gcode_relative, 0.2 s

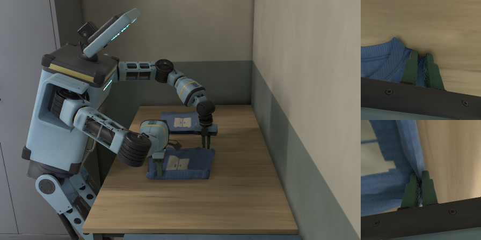R 365 -114 35, -1 0 -100, 0 -100 0, 6. L 573 197 14, 0 -1 -100, 98 -19 0, 12. Base. Camera 529 -1630 831, -4 94 -34, 100 3 -3

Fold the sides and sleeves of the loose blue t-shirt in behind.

T1 G91 G1 X0.0 Y0.0 Z0.0 A0.0 B0.0 C0.0 S3.5
T2 G91 G1 X0.0 Y0.0 Z0.0 A0.0 B0.0 C0.0 S11.7
